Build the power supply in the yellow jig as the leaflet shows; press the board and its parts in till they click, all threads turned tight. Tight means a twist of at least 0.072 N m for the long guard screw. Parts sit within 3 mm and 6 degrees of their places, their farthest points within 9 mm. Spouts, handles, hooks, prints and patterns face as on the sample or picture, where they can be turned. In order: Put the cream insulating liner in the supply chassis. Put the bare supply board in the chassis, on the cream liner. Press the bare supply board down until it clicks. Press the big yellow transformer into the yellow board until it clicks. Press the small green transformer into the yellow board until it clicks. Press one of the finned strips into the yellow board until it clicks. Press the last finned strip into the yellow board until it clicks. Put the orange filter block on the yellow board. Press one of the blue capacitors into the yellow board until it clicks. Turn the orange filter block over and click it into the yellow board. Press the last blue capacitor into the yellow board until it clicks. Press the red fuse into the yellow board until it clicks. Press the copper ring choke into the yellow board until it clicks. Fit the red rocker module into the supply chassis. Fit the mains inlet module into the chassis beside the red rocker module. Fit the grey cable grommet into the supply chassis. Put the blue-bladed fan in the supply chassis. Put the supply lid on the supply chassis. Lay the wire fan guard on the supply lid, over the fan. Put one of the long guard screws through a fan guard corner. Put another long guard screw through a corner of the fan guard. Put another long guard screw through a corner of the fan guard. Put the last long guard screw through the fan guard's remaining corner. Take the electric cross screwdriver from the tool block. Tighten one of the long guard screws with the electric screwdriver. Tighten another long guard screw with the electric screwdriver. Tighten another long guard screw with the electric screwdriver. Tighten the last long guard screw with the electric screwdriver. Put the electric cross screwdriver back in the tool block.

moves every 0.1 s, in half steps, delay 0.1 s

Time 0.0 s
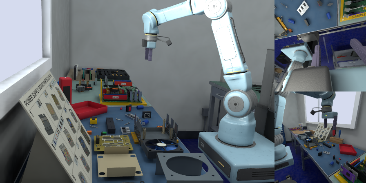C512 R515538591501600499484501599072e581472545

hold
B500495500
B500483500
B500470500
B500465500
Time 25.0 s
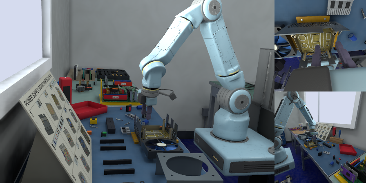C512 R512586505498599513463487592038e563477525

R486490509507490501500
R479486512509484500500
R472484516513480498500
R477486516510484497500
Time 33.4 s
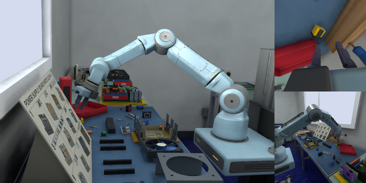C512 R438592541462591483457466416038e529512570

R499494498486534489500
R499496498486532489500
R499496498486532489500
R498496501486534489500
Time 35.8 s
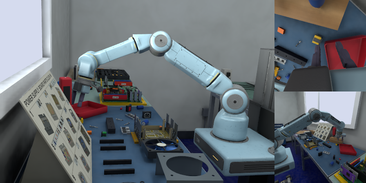C512 R436588540481596479420497560038e523514556

R499504498493534486500
R497502499494534487500
R499500498494536487500
R499500498494536487500
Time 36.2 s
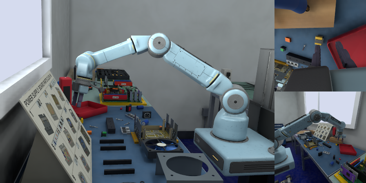C512 R436589539486597478442509581038e521516554

R499502498494536487500
R497502499496536487500
R497502499496536487500
R499504498496536487500
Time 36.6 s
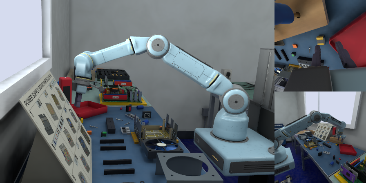C512 R435589539489597478467517593038e520518551

R499502498497536488500
R499500498497536488500
R498500501496534487500
R497502499496536487500
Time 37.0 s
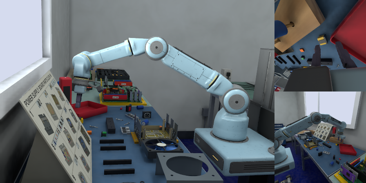C512 R435589539492597478496522597038e519519549

R499504498497536486500
R499502498497536486500
R497502499498536487500
R499502498498536487500
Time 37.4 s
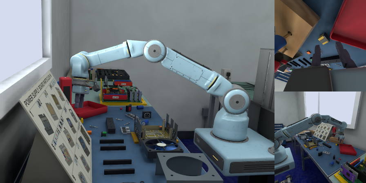C512 R435589539496597477525523594038e517522547

R499502498497536486500
R498504501497536486500
R497504499498536487500
R499504498500534487500
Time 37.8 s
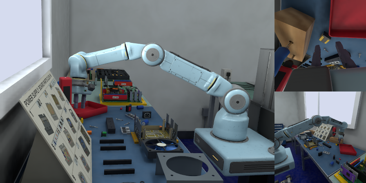C512 R434590539499597476552521583038e515526545

R499508498500536487500
R497512499500536487500
R499512498500536487500
R497514499500536487500
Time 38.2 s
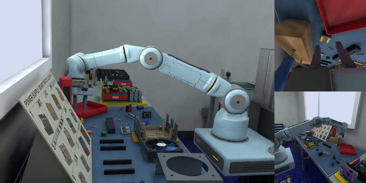C512 R434591538502597476574515566038e513529543

R499512498500536487500
R499514498500534487500
R499516498502532486500
R498510501501528488500
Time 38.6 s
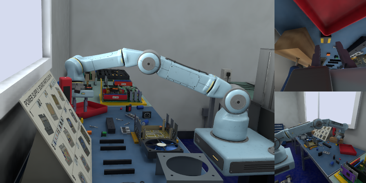C512 R434594538506597475590506544038e511534542

R499508498501520493500
R500504500
hold
R501500502500500500500
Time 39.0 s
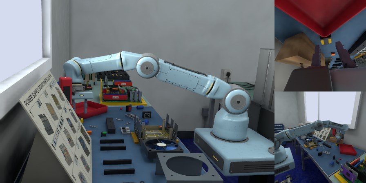C512 R434596538508597475595500530038e510537542

hold
hold
hold
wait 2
R499522498
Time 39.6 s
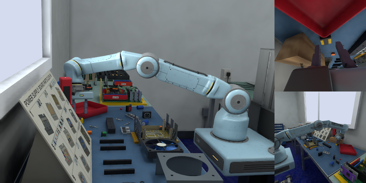C512 R434596538508597475596500530038e510537542

R497542499
R498544501
R501530502
R503514501
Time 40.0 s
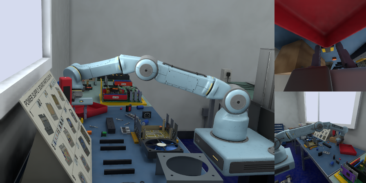C512 R433603538508596475595500530038e509540542

R504506500
hold
hold
hold
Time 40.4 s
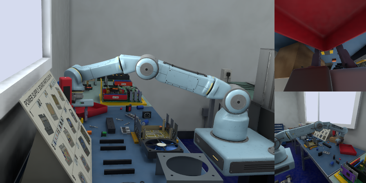C512 R434605538508597475596500530038e510539542

R501500502500500500462
hold
hold
hold
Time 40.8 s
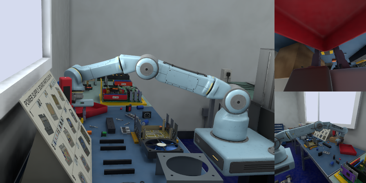C512 R434605538508596475596500530029e510539542

hold
hold
hold
hold
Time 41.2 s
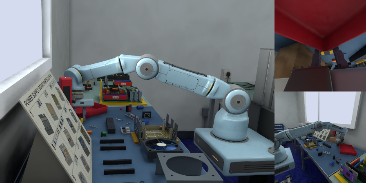C512 R434605538508597475596500530028e510539542

R502484499500498500500
R506470499500496500500
R509470500500494500500
R510484502500492500500
